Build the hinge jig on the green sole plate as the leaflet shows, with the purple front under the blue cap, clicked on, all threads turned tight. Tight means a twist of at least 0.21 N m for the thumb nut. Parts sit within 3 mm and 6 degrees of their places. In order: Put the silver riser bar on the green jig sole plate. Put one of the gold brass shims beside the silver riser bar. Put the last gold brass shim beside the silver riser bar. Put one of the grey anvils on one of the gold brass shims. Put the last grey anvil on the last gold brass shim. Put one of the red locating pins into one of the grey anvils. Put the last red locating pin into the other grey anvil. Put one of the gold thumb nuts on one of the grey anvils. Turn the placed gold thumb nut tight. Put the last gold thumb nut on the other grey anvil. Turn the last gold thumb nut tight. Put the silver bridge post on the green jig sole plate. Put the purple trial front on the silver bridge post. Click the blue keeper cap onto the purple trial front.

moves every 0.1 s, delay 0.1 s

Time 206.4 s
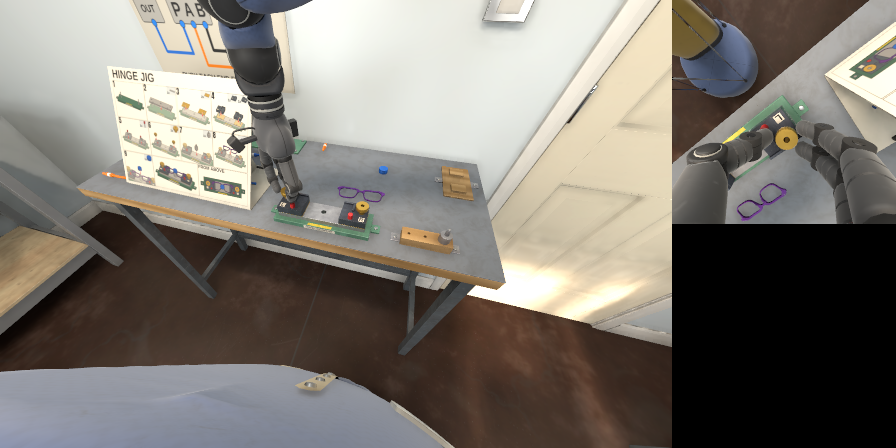C549 R471586354501600501446500584030t500473677i515526679m485527679e572471324

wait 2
R499498499
R499496499500496500500
R500496500500485500500e499492495
R500496500500473500500e498489492
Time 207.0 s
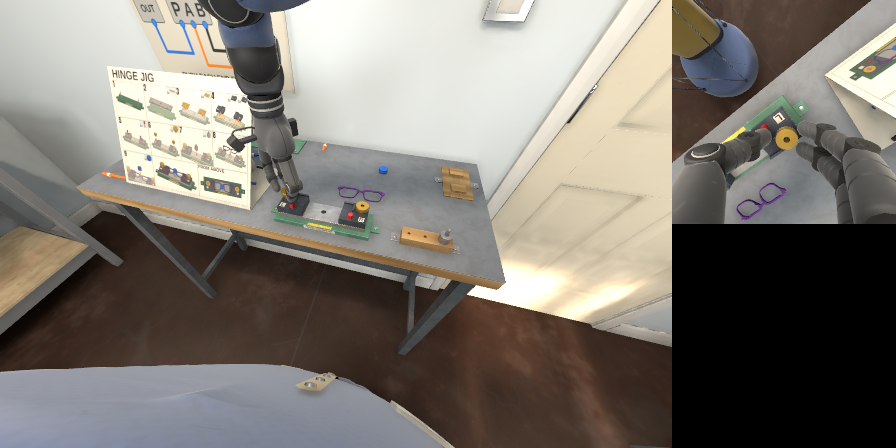C549 R471586354501600501444500583032t500472677i515527678m485527678e572471323

R500497500500461500500e497488491
R500499500500454500500
R500499500500451500500e496486489
R500499500499451500500
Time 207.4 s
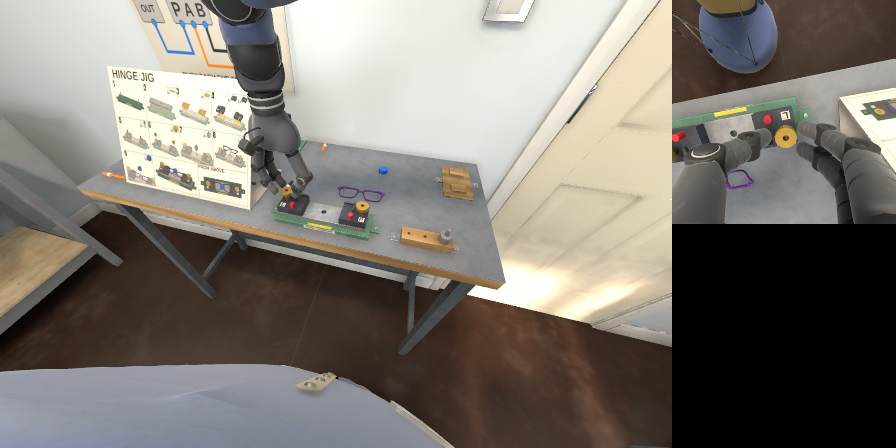C549 R471585354500600501409500542032t500472677i515527678m485527678e570465320

R500499500499451500500e493485488
R500499500500451500500
R499499500500451500500
R499499501500451500500e491486488
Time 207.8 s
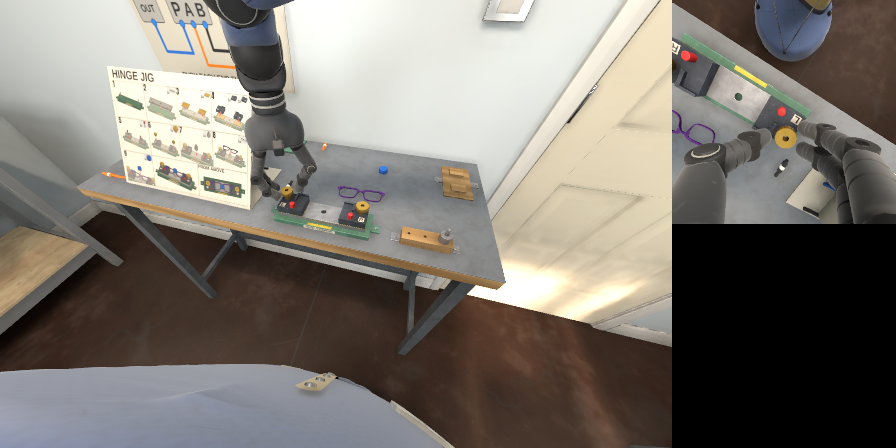C549 R471585354500600501405500470032t500472677i515527678m485527678e567458314

R499499501500451500500
R499499500500451500500e489486487
R499499500499450500500
R499499499499450500500e487486486
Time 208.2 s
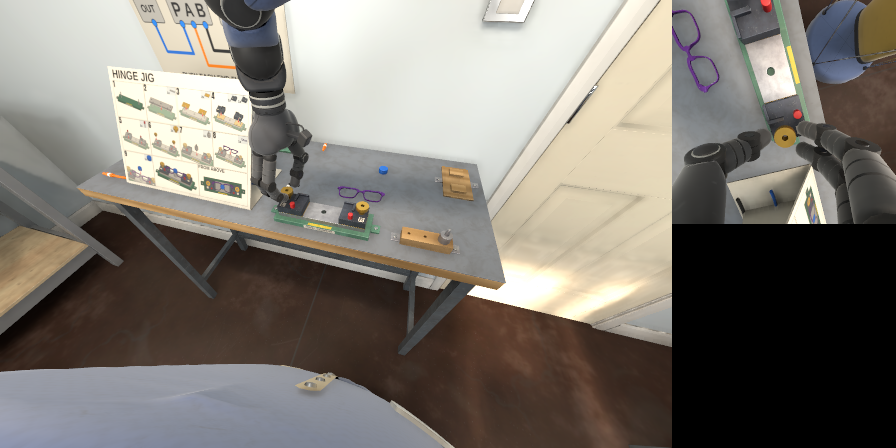C549 R471585355500600500450500413032t500472677i515527678m485527678e562452308

R499499499500449500500
R498499500500449500500
R498499500500449500500e484487485
R499499499500448500500
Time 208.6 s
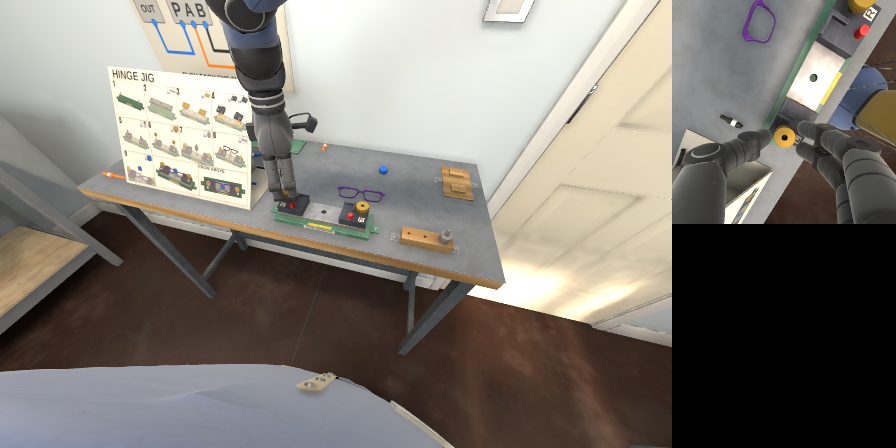C549 R471585355500600500524500403032t500472677i515527678m485527678e556446302

R498498498500449500500e483487483
R499499499499452500500
R499499499499456500500
R499499499499458501500e496497496
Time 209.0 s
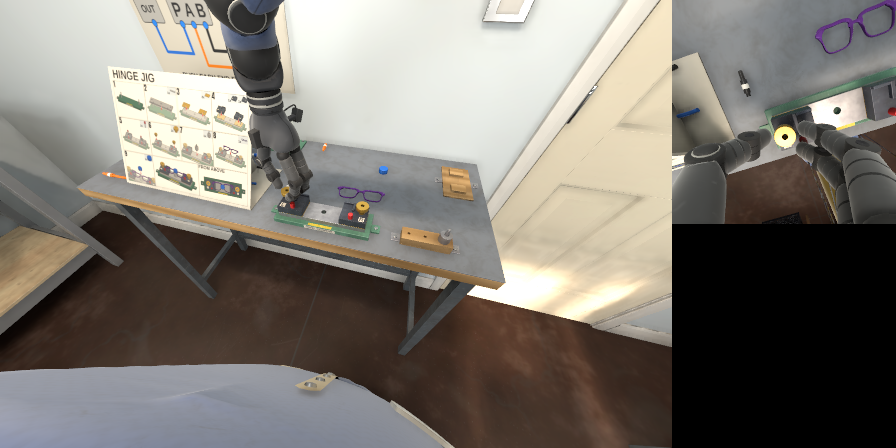C549 R470585355501600500584499446032t500472677i515527678m485527678e548440295

R499499499500459501500e498499498
R500499499500459500500e502501502
R499499498500459500500e500501501
R499499498500459500500e501501501
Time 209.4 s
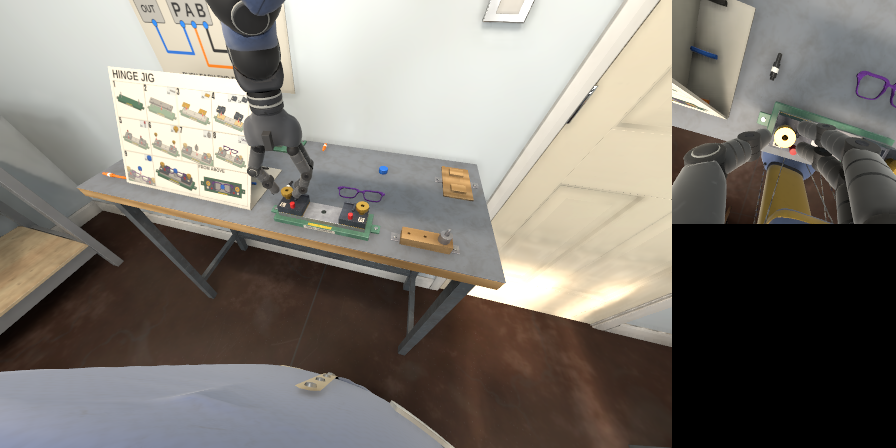C549 R470585355501600500600499506032t500472677i515527678m485527678e546439293

R500499498500458500500e500501501
R500499498499458500500e500501501
R500499498499459500500e501501502
R500499498500459500500e500500500
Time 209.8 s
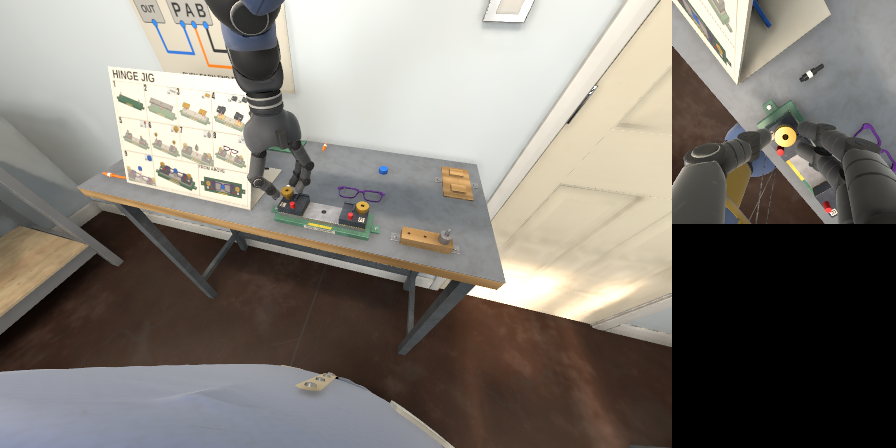C549 R470585354501600500577500564032t500472677i515527678m485527678e546439292

R500499499500459500500e502501502
R500499499500459499500e498500499
R500501499500463499500e499501501
R500503498500469500500e503504505
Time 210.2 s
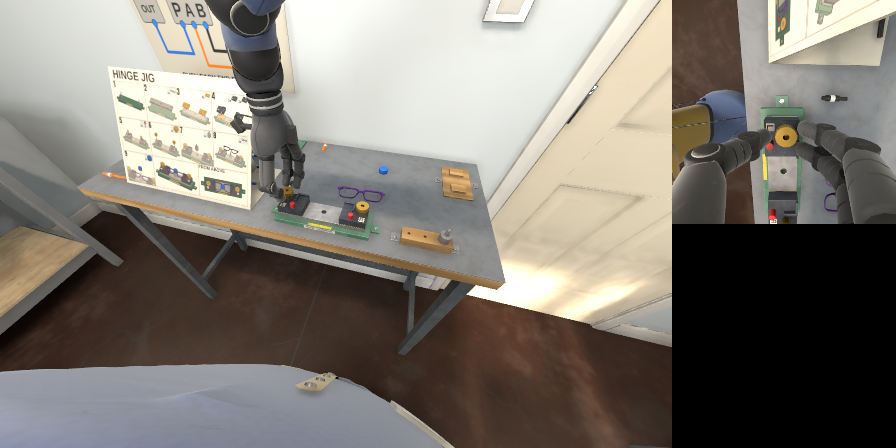C549 R470585354501600500525499597032t500472677i515527678m485527678e546438292

R500502499499481500500
R501500500500493500500
hold
hold
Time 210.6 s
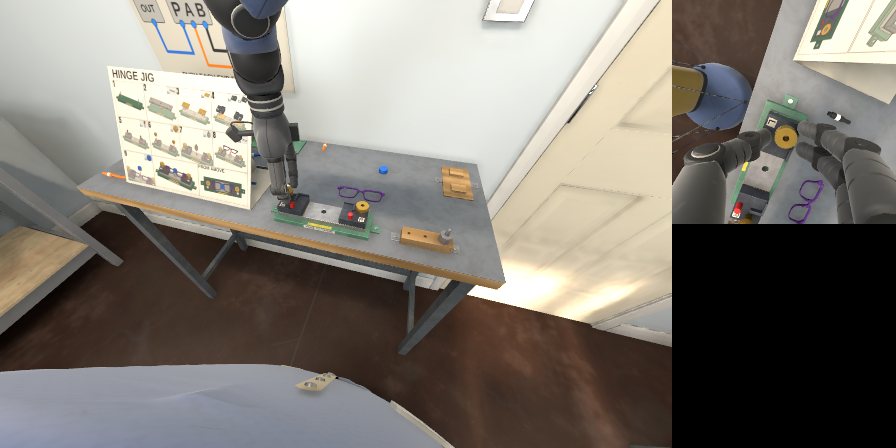C549 R471586354501600501495500600032t500472677i515527678m485527678e546439293

R499499499t500503500i500498500m500497500
R499500499500501500500t500505500i500496500m500495500
Rt500505500
Rt500505500i500496500m500495500
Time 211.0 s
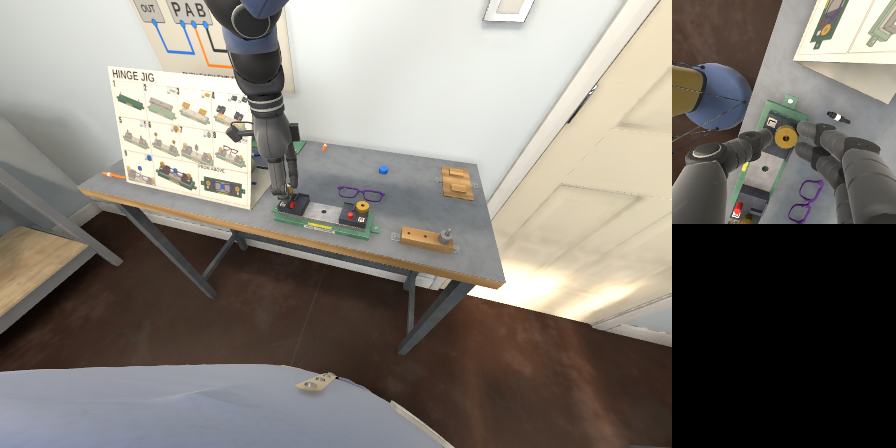C549 R471586354501600501496499600028t500474677i515525678m485525678e546439293

R499499499500501500500t500505500i500496500m500495500
R499499499500503500500t500499500i500496500m500495500
R499499499500513500500t500502499i500499500m500499499
R499499500500525500500t500507497i500497499m500496498
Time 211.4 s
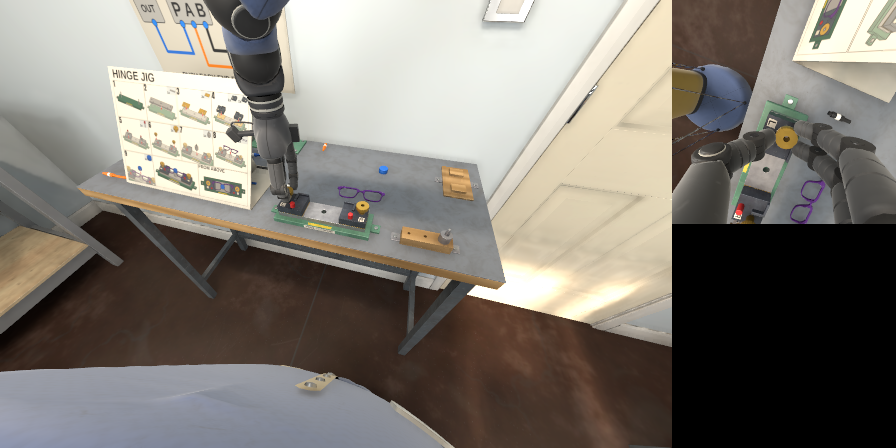C549 R471586354501600501498499600021t500478677i515522678m485521679e547439293

R499499500500538500500t500512496i500494498m500492497
R499499499501547500500i500493497
R499499500501551500500t500511496m500491497
R499498500500552500500
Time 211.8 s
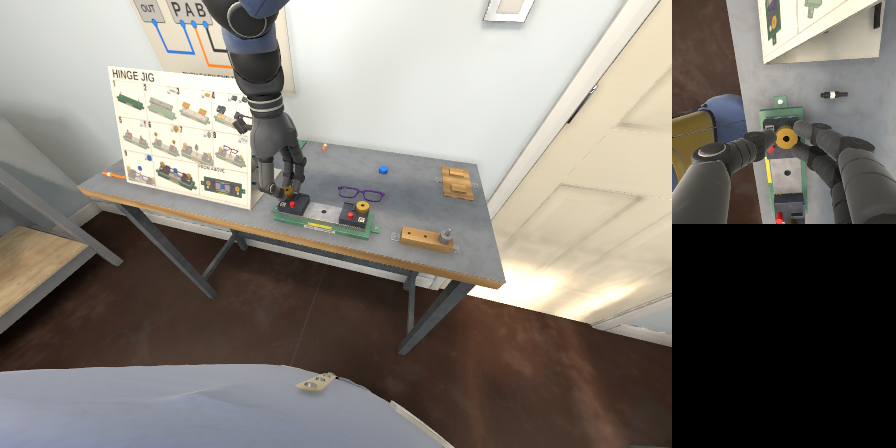C549 R470586354501600500549499587019t500479676i515521678m485521678e552443299

R499499500500552500500
R499499500501551499500i500493498e511515516
R499498500501551499500
R500498500501551500500
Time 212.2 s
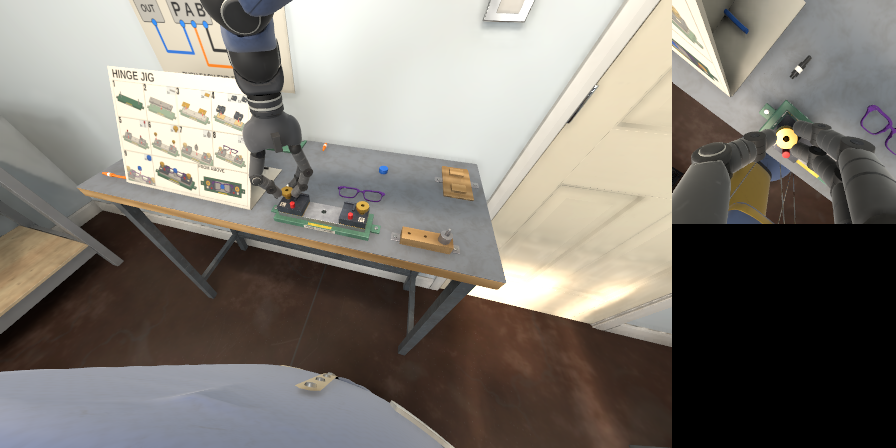C549 R470586354500600500596500528019t500479676i515521677m485520678e559450307

R501499500500552500500e513516516
R501498500500552500500
R500498500501551499500
R500498499501549500500
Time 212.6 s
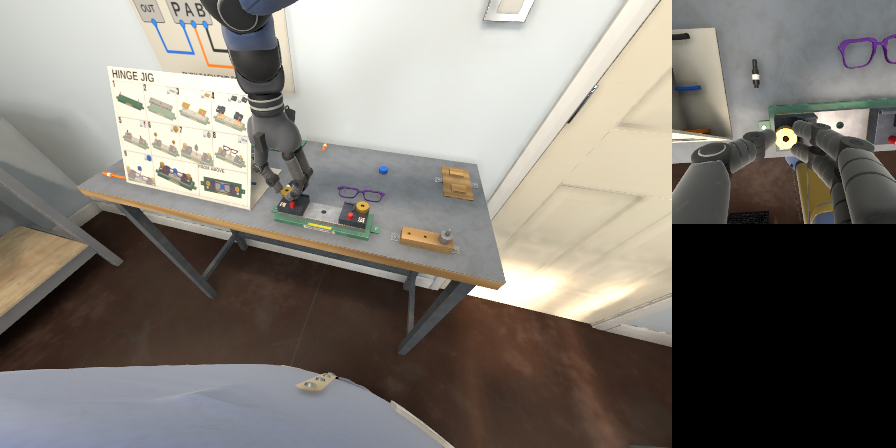C549 R470586355500600500588500453019t500479676i515520678m485520677e565457313

R501498499500549500500e510516513
R501498499500550500500
R501498499500549499500
R501498498501549500500e507516511
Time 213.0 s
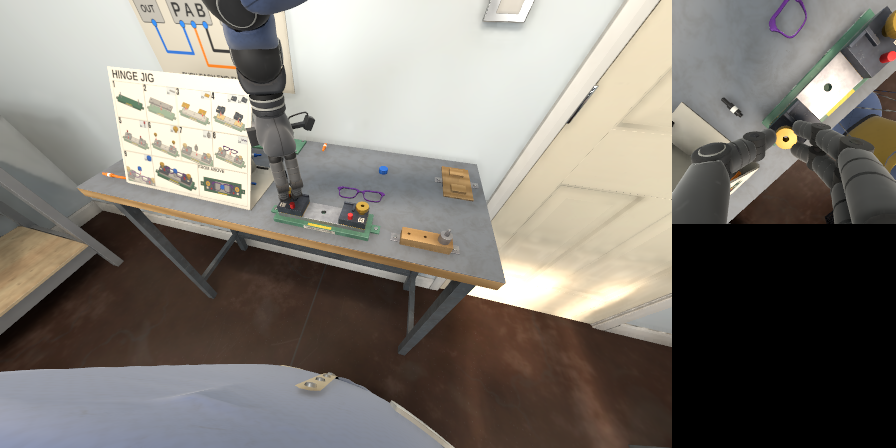C549 R470587355499600500532500405019t500479676i515520678m485520677e569465319

R500498498501549500500
R501498498500549500500
R500498498500549500500e505514509
R500498497500549500500
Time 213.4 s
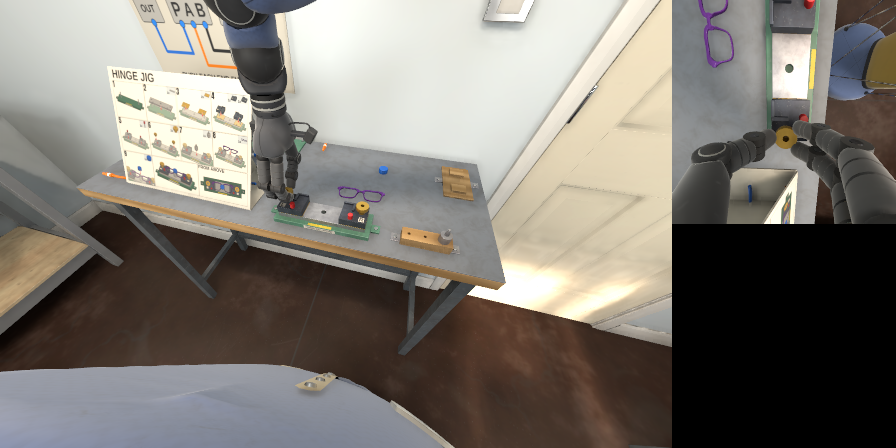C549 R471586355499600501460500408019t500479676i515520678m485520678e573472324

R500498497500549500500
R500498497500549500500
R499498497500549500500e501512507
R499498497500548500500
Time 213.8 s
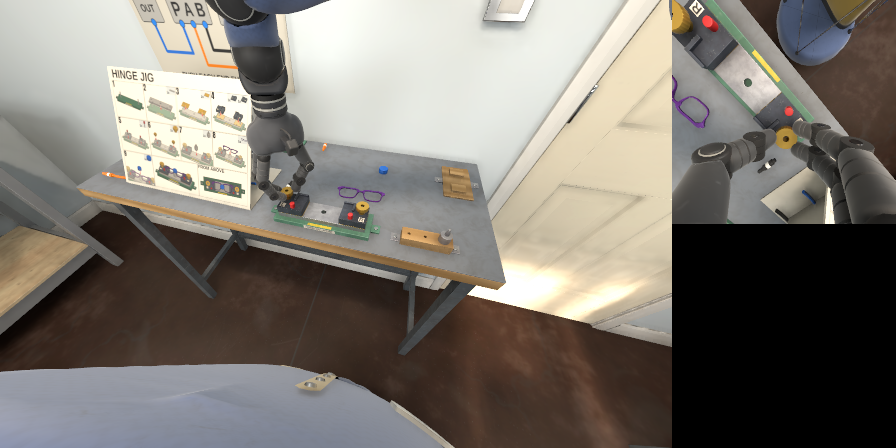C549 R471586355499600501409500459019t500479676i515520678m485520678e575478328

R499498497500546500500
R498498497500544500500e499504503
R498498497500543499500e495491496
R498498497501543499500
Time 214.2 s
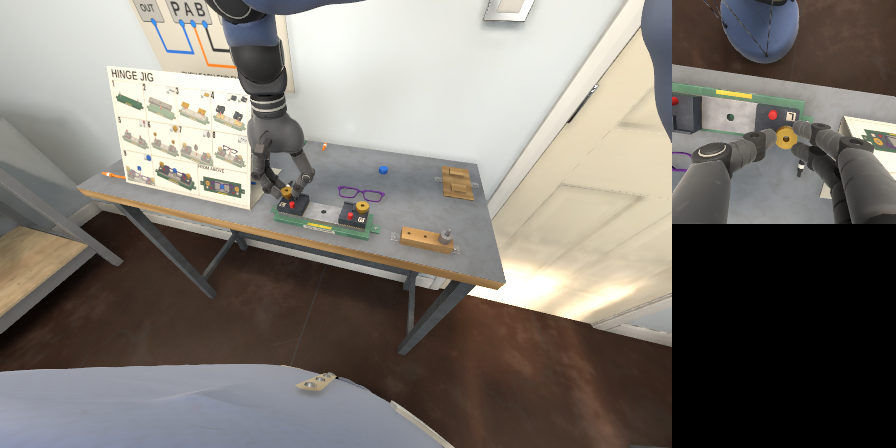C549 R471586354500600501404500527019t500479676i515520678m485520678e575482330

R498498498501541500500e499499499
R499498498500536501500e497483490
R499498498500527500500e494474484
R499498499500513500500
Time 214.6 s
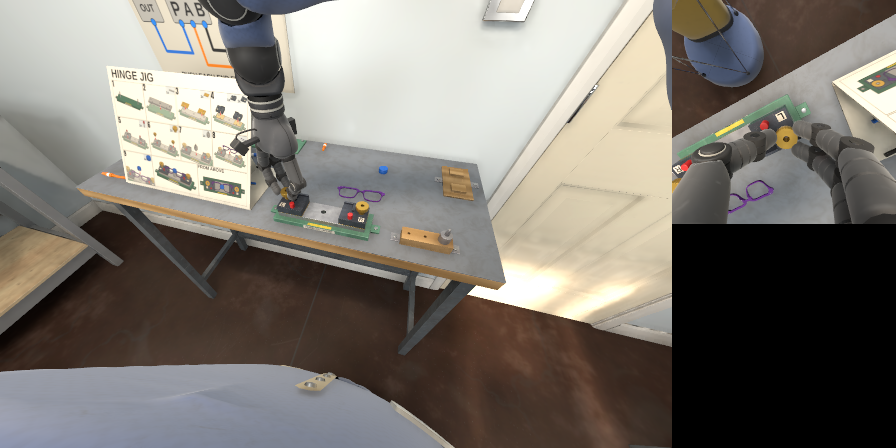C549 R471586354501600501437500577019t500479676i515521678m485521678e573477327

hold
hold
R499498499
Rt500507498i500495498m500493498
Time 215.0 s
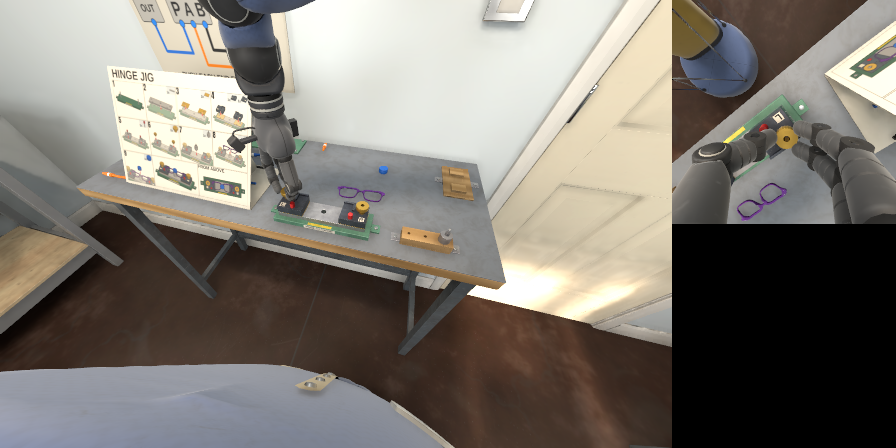C549 R471586354501600501446500584019t500480676i515521678m485521678e572474325

Rt500506498m500494498
R498497499
hold
Rt500507497m500493498
Rt500509497i500494498m500492498
Rt500510496m500491497
Rt500509497m500492498
Rt500504499i500498499m500497499
Rt500499500i500501500m500501500
Rt500498500i500502500m500502500
Rt500497500i500503500m500503500
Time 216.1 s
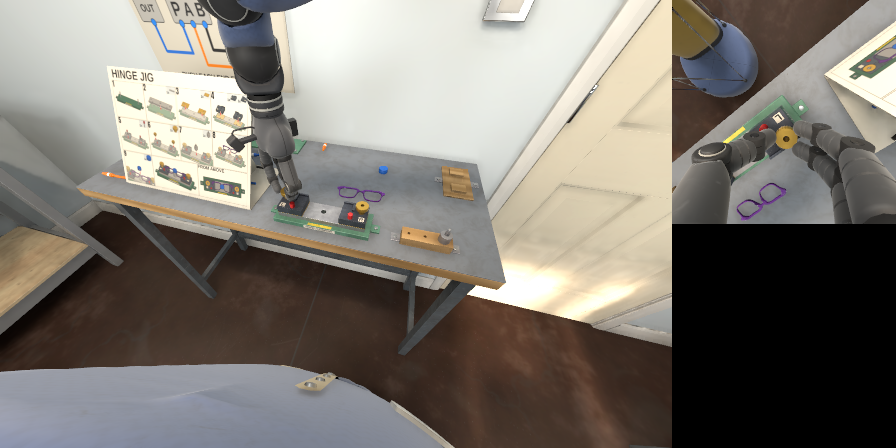C549 R471586354501600501446500584021t500478677i515522678m485522678e572473325

Rt500496500i500504500m500504500
Ri500503500
R500499499t500497500
Rt500498500
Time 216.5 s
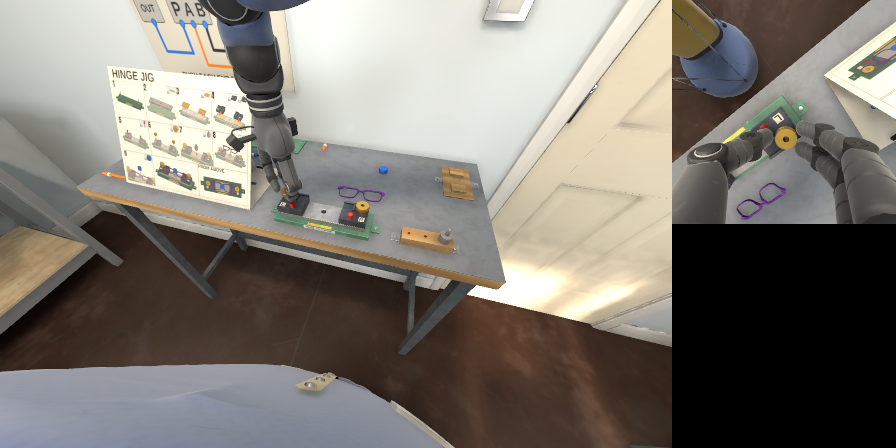C549 R471586354501600501446500584029t500474677i515525678m485526679e572473325

Ri500501501
Rt500499500
R499498499
R499497499
R499497499500490500500e499494496
R500497500500478500500
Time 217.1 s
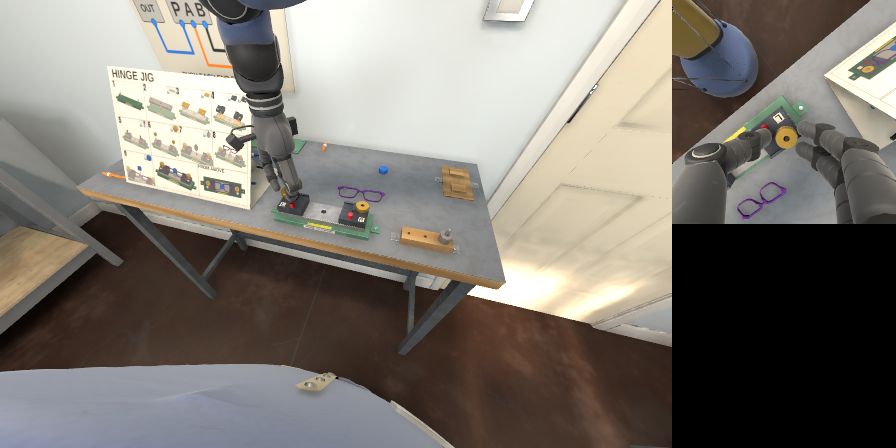C549 R471585354501600501446500584031t500472677i515526679m485527679e572473325

R500497500500465500500
R500499500500456500500e497487491
R500499500500452500500
R500499500500451500500
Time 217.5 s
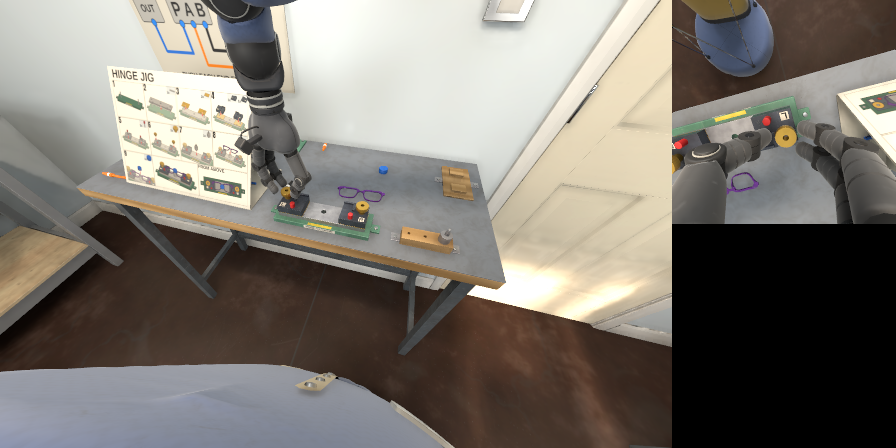C549 R471585354500600501413500549031t500472677i515526679m485527679e571468321

R500499500499451500500e495485489
R500499501499451500500
R499498501500451500500
R499499500500451500500e492486488
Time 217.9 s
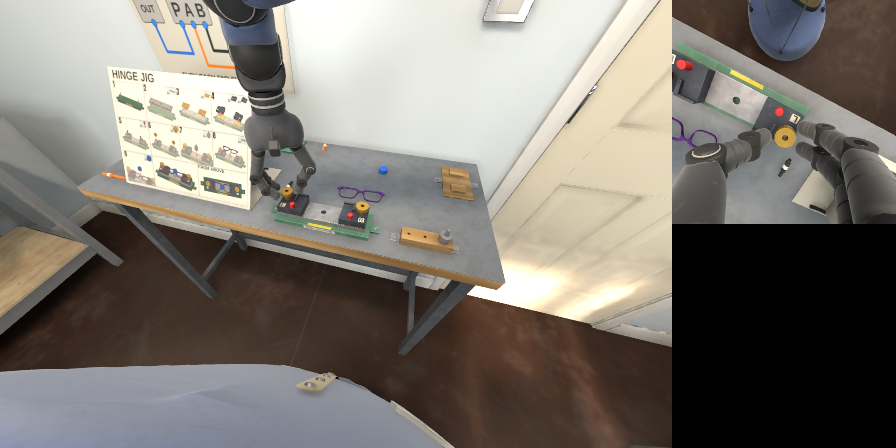C549 R471585354500600501403500477032t500472677i515526679m485527679e569461317

R499499500500451500500
R499499500500451500500
R499499500500450500500e489486487
R499499500499450500500
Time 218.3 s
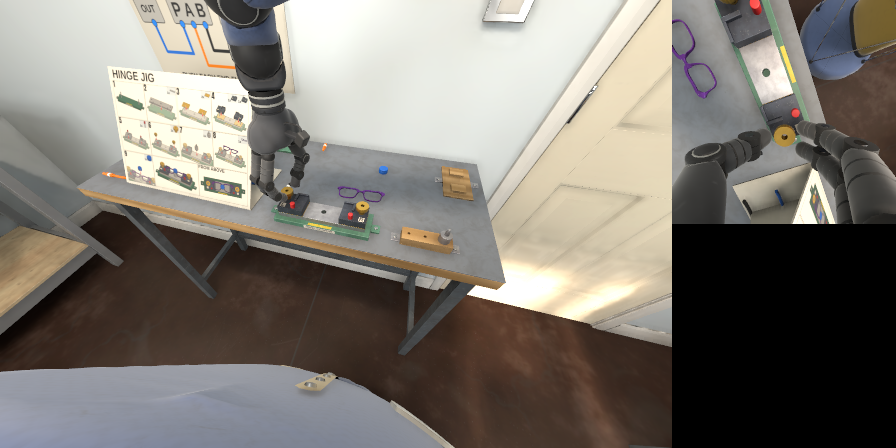C549 R471585355500600501444500417032t500472677i515526679m485527679e565455311

R498499500500449500500e486485485
R498499499500448500500
R499499499500449500500
R499499500499449500500e485486485
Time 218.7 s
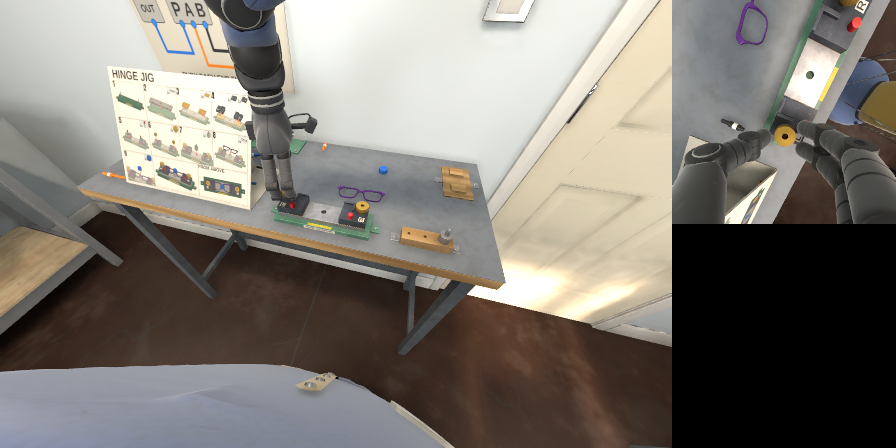C549 R470585355500600500517500401032t500472677i515526679m485527679e558448304

R498499499499449500500
R498499498500448500500
R499499498500449500500e484488483
R500498499500450500500
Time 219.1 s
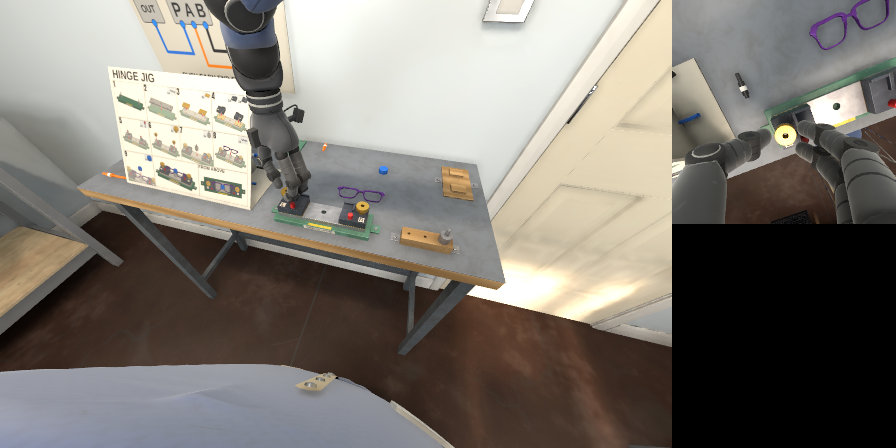C549 R470585355501600500581499441032t500472677i515526679m485527679e551442298

R500499499499454500500
R499499499499457500500e497498498
R499499499500459501500e505503505
R500499499500459501500e506503504
